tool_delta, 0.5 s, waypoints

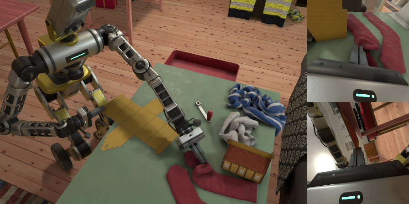R -247 942 952, 75 1 66, -10 99 9, 1. L 204 920 641, 50 44 -75, -83 0 -56, 3. Base. Camera 1663, 0 68 73, 100 0 0

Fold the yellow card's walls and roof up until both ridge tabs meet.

R500501500499501500499 L500500499500500500535 B499500500
